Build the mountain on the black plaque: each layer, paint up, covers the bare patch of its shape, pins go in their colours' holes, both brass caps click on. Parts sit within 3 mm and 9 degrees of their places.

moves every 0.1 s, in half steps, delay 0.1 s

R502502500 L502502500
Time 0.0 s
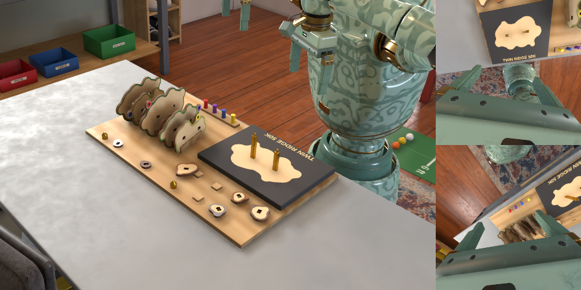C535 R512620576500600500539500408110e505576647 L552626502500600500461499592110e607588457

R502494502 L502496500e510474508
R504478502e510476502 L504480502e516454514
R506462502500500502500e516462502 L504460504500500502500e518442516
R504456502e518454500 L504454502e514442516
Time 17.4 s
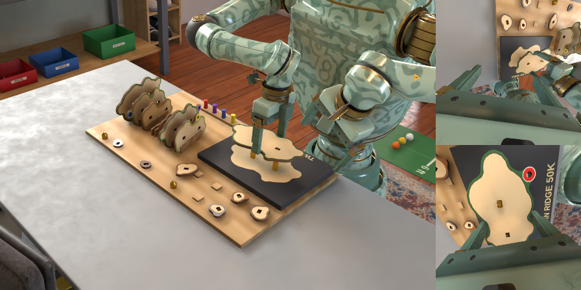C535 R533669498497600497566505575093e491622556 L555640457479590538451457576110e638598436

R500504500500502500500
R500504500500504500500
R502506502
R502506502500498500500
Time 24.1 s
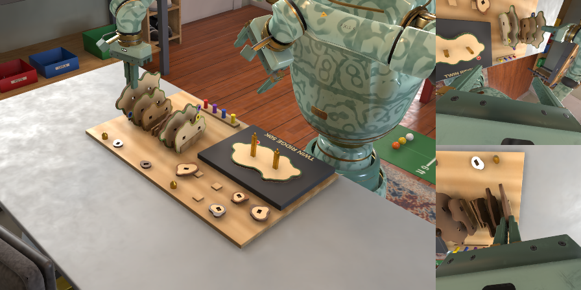C535 R442660556499600498415500552005e472601623 L518619503468577555456436563110e600587440

R518396490494504494500
R538414477486510486500
R575448455474520474500
R607476433465528462500 L500502502
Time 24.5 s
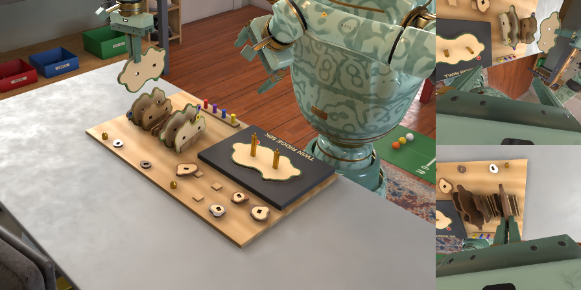C535 R448640552505599490418509556005e473593624 L518619503468577555456436563110e600587440

R625490422457532453500 L490508512
R629492420455532451500e502546524 L478516526
R629492420453534451500e506548528 L459528543
R621490422455532453500e506548522 L447536555
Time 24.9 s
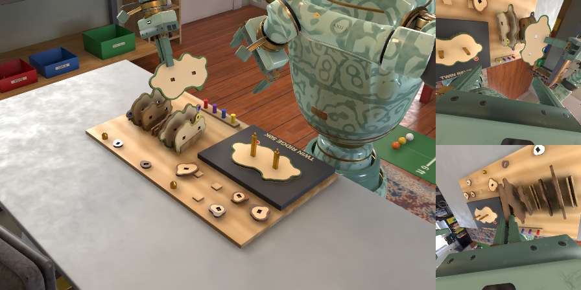C535 R473637536529586458441550564005e473601628 L515621506468577555456436563110e597588441

R599490437463526461500 L453530549
R569492457474518472500 L470524534
R538496479484510484500 L486512516
R516500492 L496506506
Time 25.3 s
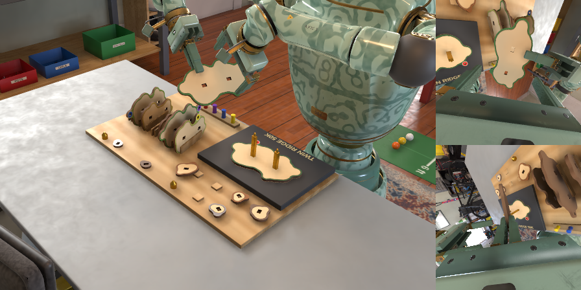C535 R491635525538566435467575557005e474610631 L506627515468577555456436564110e585589446

hold
hold
hold
hold
L496514512500498500495
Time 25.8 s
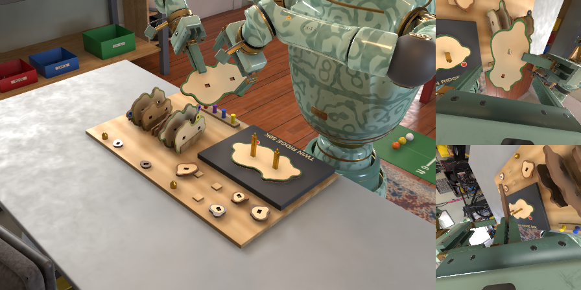C535 R492635524538564434468577556005e474611632 L506627515468577555456436563110e585589446

L488530524
L482546534
L479552538
L486542530
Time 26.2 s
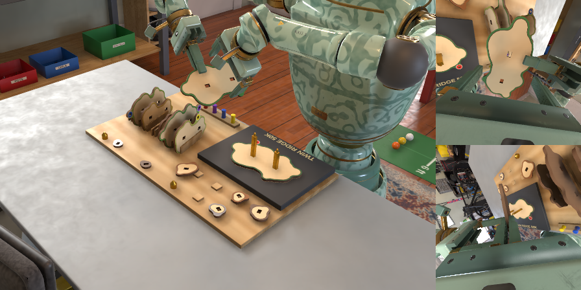C535 R492635524538564434468577556005e474611632 L503634520468577555455437563105e581591448

L492526518
hold
L500504502
hold
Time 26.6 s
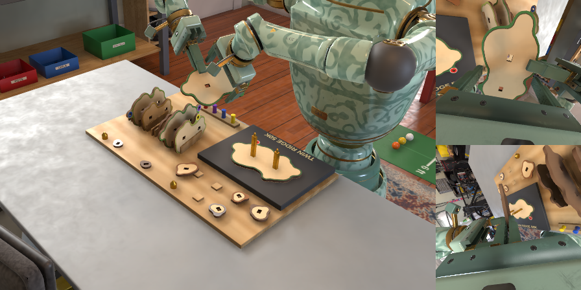C535 R492635524538564434468577556005e474611632 L501638523468577555455437563105e577594450

L500502502500500500460
L502502500500500500460
L502500500500500500460
L500500498500500500490
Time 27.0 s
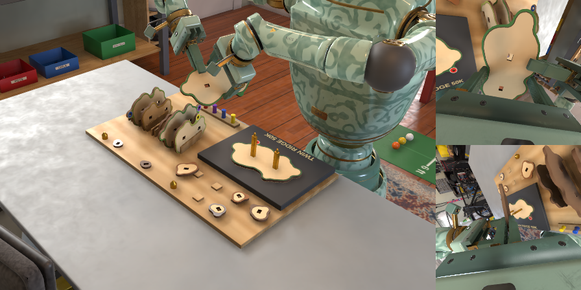C535 R492635524538564434468577556005e474611632 L501638524468577555456437563085e577594451

L498502500500500500490
L498502500500500500490
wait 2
L500500500500498500500
hold
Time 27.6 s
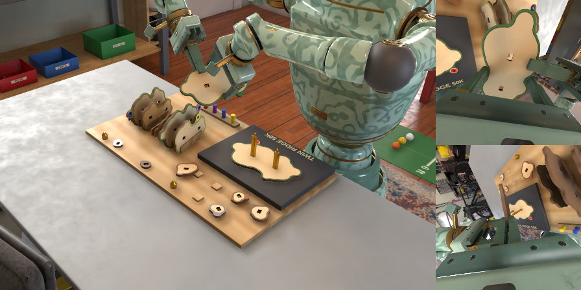C535 R491635524538564433469577556005e474611632 L501638523468577555456437564084e577594451

hold
hold
R504502500500500500517
hold
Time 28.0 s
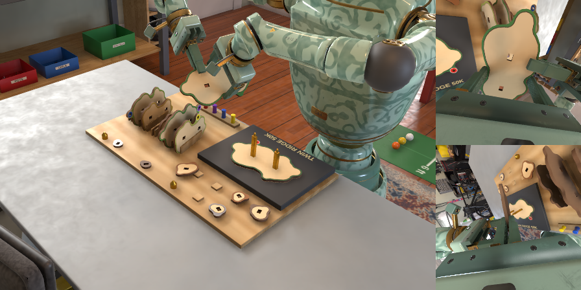C535 R492634524538564434468577556021e474611632 L501638523468577555456437563084e577594451

hold
L502502500
R496494508 L504504498
R488482522 L506510492
R478472536502498504500 L514516484496508500500e512496492
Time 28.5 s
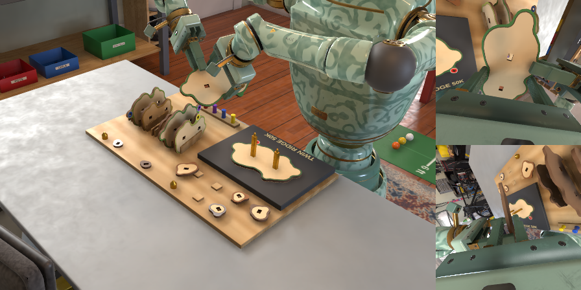C535 R491633525538564434468577556022e474611632 L501639523468577555455437563084e577594450

R469470544508494510500 L526524474490520500500
R466492532516488520500 L538528467480536502500
R470532508528480532500 L551530461470552502500
R472562486535474542500 L557530457464564502500
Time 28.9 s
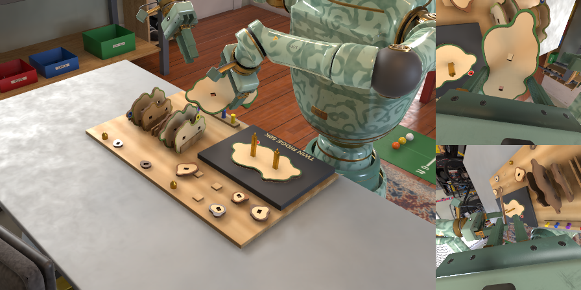C535 R485630532535573441457568559022e475607635 L507643517477582552469443577084e579596449

R474574478539470547500 L557528455464568502500
R474574476539470549500 L557528455464568502500
R472572476539470551500 L557528455462568501500
R472572478537474547500 L557526453462570501500
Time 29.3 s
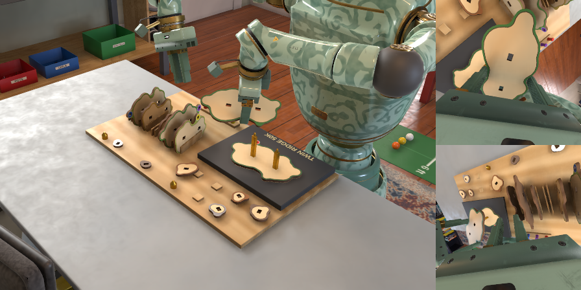C535 R478647527513596474424527560022e470601613 L520650507499595532518469593084e580595448

R476572482531478540500 L555526453462570501500
R484566488522484528500 L549528457464564502500
R492552494512490516500 L543534463468554502500
R498534498 L530536472478540500500
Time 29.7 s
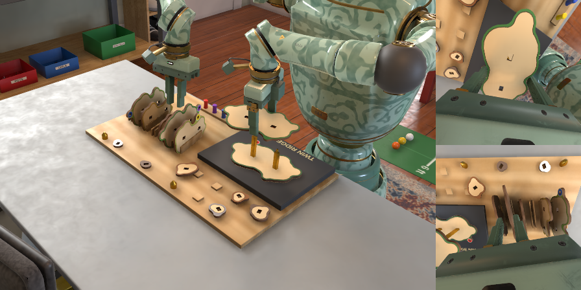C535 R474658524496599491415502553022e470599602 L530655499507599508555489583084e580594448

L516536486488520500500
L506526496496508500500
hold
hold
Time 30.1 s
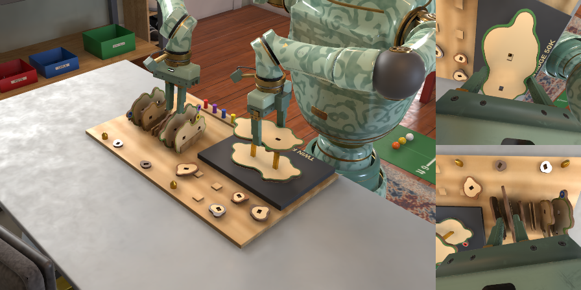C535 R474661524495599491415500552022e470601600 L533661496508600499566495575084e580596448

hold
L500502500
hold
L500502500
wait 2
R500514502 L500504502
R502526504498500502500 L500506504
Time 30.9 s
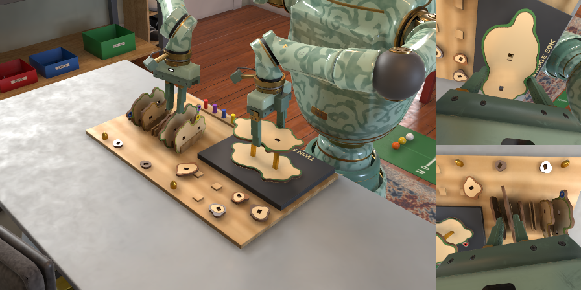C535 R474661524495599491415500552022e470601600 L533661496508600499566495575084e580597448

R502534504496500502500 L502512502
R502532504496500502500 L502516502
R500520502 L500514500
L500512500
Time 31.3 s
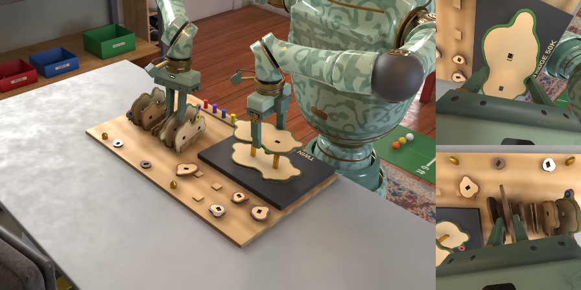C535 R474667525494599489415500552022e470604602 L533663496508600499566495575084e580598448

L502508500
R502502500500500500478
L504504500
hold
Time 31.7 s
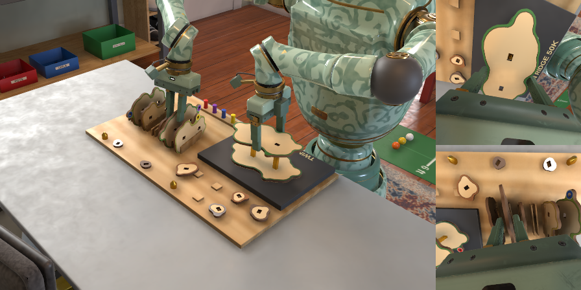C535 R474668525493599489415500552020e470604602 L533664496508600499566495575084e580599448

L504502500
L504502500
L502504500
L500506500
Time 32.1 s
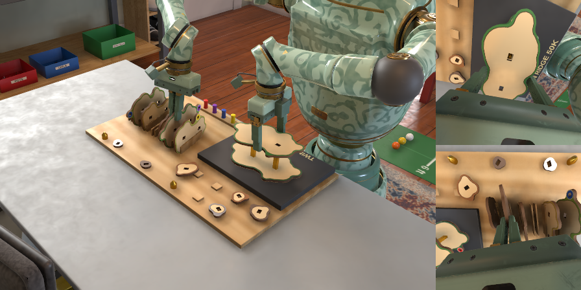C535 R474668525493599489414500552005e470604602 L533665496508600500566495575084e581599447

hold
hold
L500502500
hold
R500498500 L500502500500500502500
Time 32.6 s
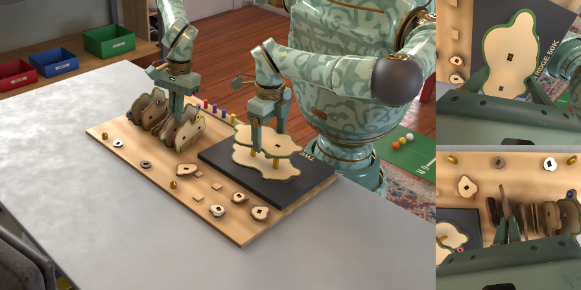C535 R474668525493599489415500552005e470604602 L533665496508600499566495575084e580600447

R500486500 L500508500504500504500
R500470500 L500512500506502508500
R502448502 L500514500
R502428502 L500512500502500502500
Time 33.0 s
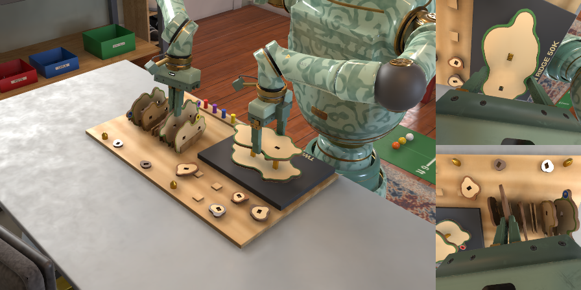C535 R474663525493599489415500552005e470603602 L533667496504600502567496574084e582601446

R500416500 L500508500
R500420500 L502506500500498500500
R500438500 L502506500500496500500
R500458500 L502506500500496500500
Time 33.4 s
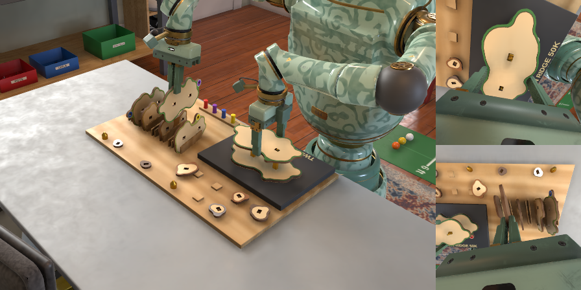C535 R474647525493599489415500552005e471594603 L533668496504600503567495574084e582603446

R502480500 L500506500
L500506500500500500500
hold
hold
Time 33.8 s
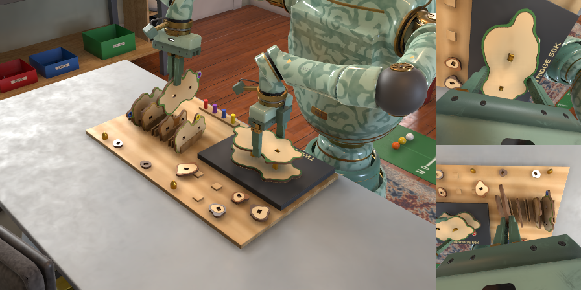C535 R474642525493599489414500552005e471591602 L533669496504600503566495575084e583604446

L500502500
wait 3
R500502502
hold
hold
R500502500
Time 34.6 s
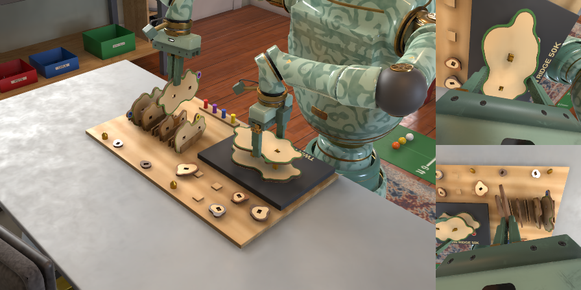C535 R474643525493599489415500552005e471591603 L533669496504600503566495575084e583604446

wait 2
R502500500498502500500 L500512500496500504500
R504500500498502498500 L500520500492500508500
R508500502494504494500 L500522500494500506500
R512498500492506490500 L500522500
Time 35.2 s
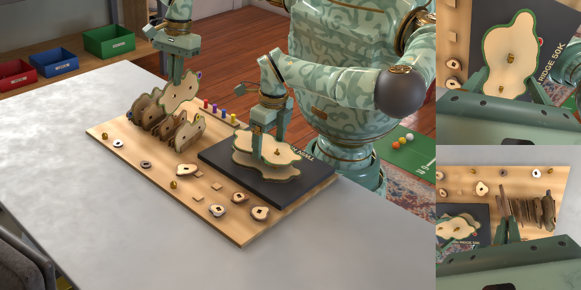C535 R475643525495599487415503553005e471592604 L533672496501600499566500575084e582605446

R514498500490508486500e500500518 L500530500
R516498500488510482500e498508522 L502538500
R520496500484512480500e498516528 L502534500
R520496500484512480500 L500526500500500500513
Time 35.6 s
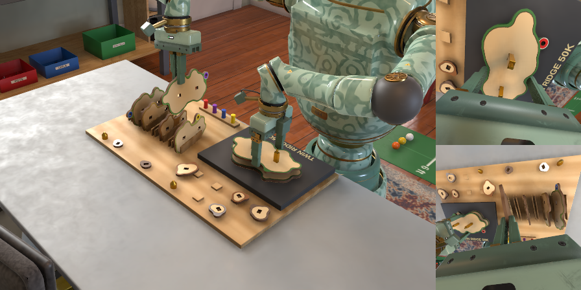C535 R477642525504598480420515558005e471594607 L533678496501600499566500575084e582608446

R522492500484512480500 L500512500
R522496500484512480500 L502504500
R520494498482512478500 L500484500
R520494498482512478500 L500460500
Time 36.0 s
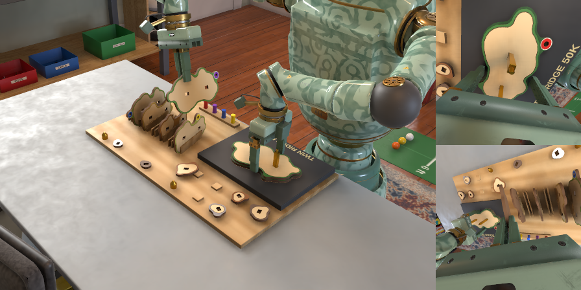C535 R482640524517593466430536562005e470600614 L533679495501600499566500575097e582610446

R520492500482512480500 L500430502500498500500
R522494500484512480500 L498410504504494500500
R520494500484512478500 L488410512512480498500
R520492498484512478500 L476420522522464496513
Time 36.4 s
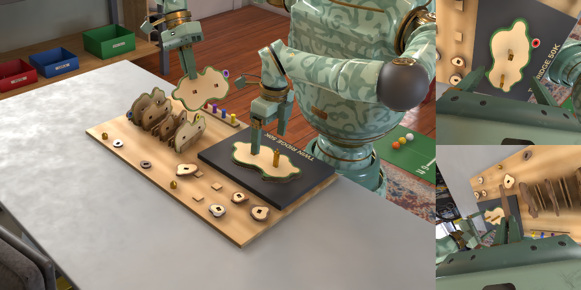C535 R486639524526585455441551563005e471604619 L532664496500600501564499577097e583601446

R518492500482512480500 L464432530530448494500
R520492500482512480500 L458440535536438494500
R518494500484512480500 L453442539540434495500
R516494500486510482500 L451442537540432497500
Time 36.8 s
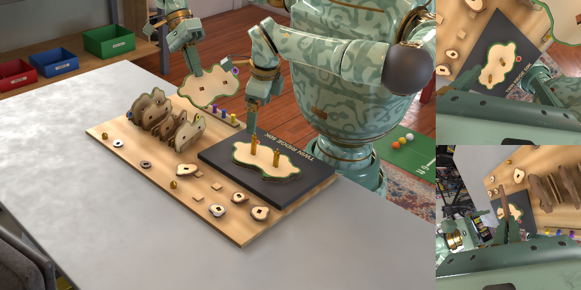C535 R490637524534575443455566560005e472609626 L524649503498597524529478593110e583593447

R514494500488508486500 L450440535540432497500
R512496500490508488500 L450440535540432495500
R508498500494506492500 L450440535540434495500
R504500500496502494500 L452442531538436497500
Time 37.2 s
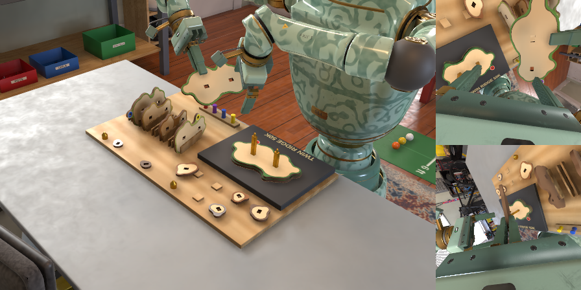C535 R492635524537566435466575557005e474613630 L514636510484587547482451585110e584591446

L462454523530450498500
L476470516520466498500
R502500500 L488486508510482500500
hold
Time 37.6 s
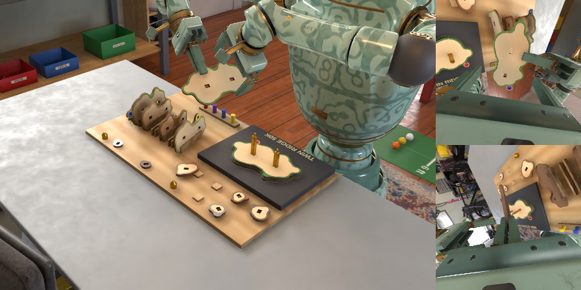C535 R492635524538565434468576556005e474613631 L506627515469578555456437564110e585589446

hold
hold
L496516512500500500485
L488532524
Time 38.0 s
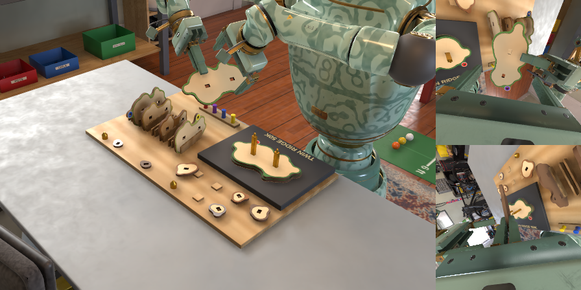C535 R493635524538565434468576556005e474613631 L506627515467577555456436563109e585589446

L482548534
L479554538502498500500
L486542532
L492526520
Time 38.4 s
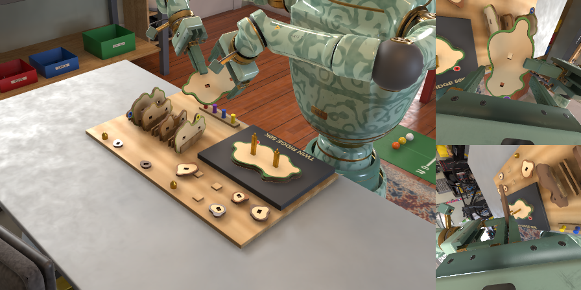C535 R492635524538565434468576556005e474613631 L502637522467577555455436562095e579593449

hold
L500504502
hold
L500502500500500500460
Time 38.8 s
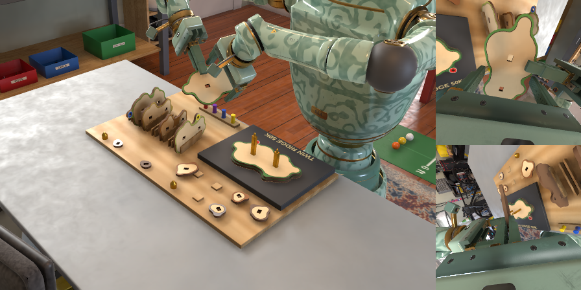C535 R493635524538565434468576556005e474613631 L501639523467577555455436562095e577594450

L500502500500500500460
L502502500500500500460
L500502498498500500490
L500502498498500500490
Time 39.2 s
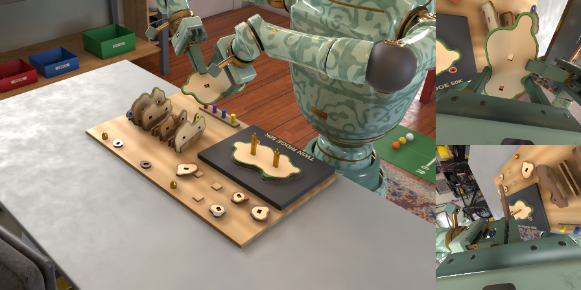C535 R492635524537565434468576556005e474613631 L501639523468577555455436563075e577594450

L500502500500500500490
hold
hold
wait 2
R504502502500500500517
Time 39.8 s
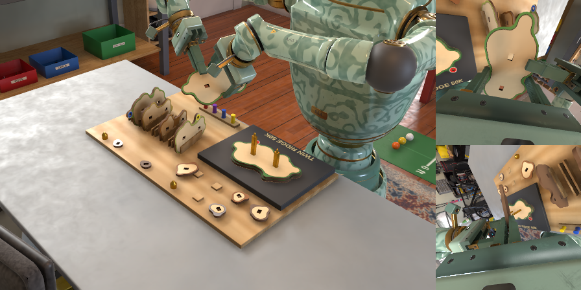C535 R492635524537565434468576556005e474613631 L501639523468577555455436562075e577594450

hold
hold
hold
R496494508 L502504498
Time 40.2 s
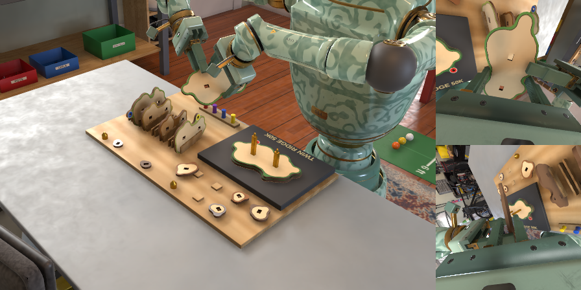C535 R493635524537565434468576556022e474613631 L501639523468577555455436563075e577594450

R488482520 L506508492
R473472538502498504500 L514516484496506500500
R457472555508494508500 L526522474488520502500
R441494559516488520500 L538528467480536502500
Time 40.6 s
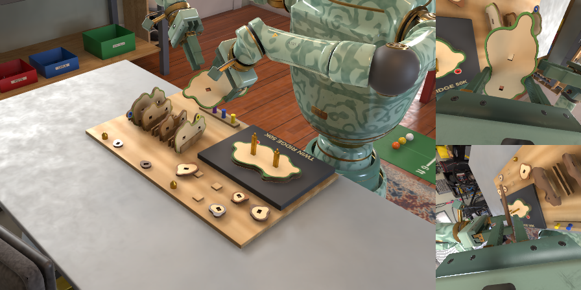C535 R488631529537566435466575557022e475612635 L503641521469578555457437565075e578595449

R427532553526480534500 L549530461470554502500
R417564547535474542500 L555530459466564502500
R413576543539472547500 L557528457464568502500
R411578543539470551500 L557528455462568499500
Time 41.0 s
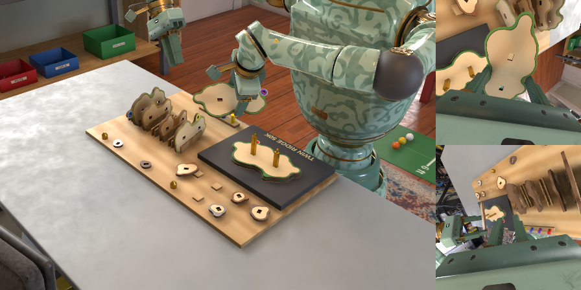C535 R473638540527585454442552562022e475607635 L513646513488588546489453588075e580597448

R409578543539470551500 L557528455460568499500
R413578539537474547500 L557526455460568501500
R426576533531478540500 L555526453462570501500
R450568523522484530500e496494486 L549528455466564502500
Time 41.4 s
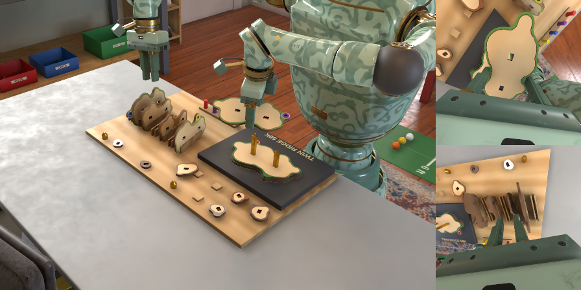C535 R455654549503598482419513557022e473605629 L525652503504598521534479591075e580595448

R474552512512490516500 L541534461470556502500
R492532504 L530536472476540502500
R500516502 L516536486488520500500
R500506500500500502500 L506526496496508500500
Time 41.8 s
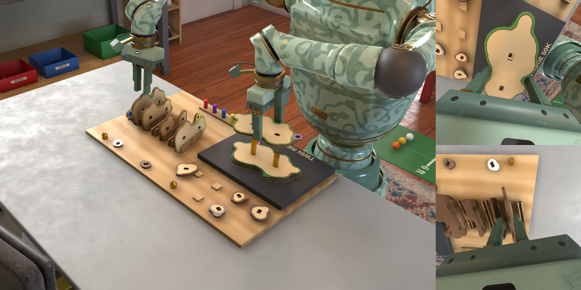C535 R450663551494599489415501552022e472606626 L532659496507600500565495576075e581596448

R500502500 L502514498498502500500
L502504500
hold
hold
hold
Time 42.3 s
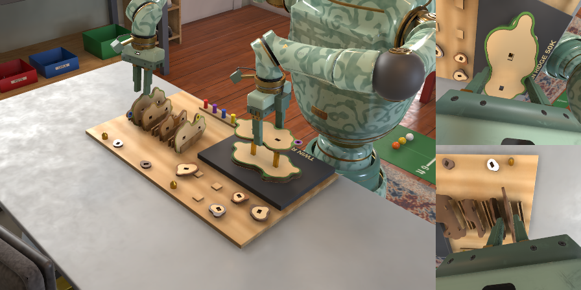C535 R450663551493599489415500552022e472606626 L533661496508600499566496575075e580597448

R502516502 L500510500
R502530502 L502518502
R500538502 L502520502
R500534502 L502514502
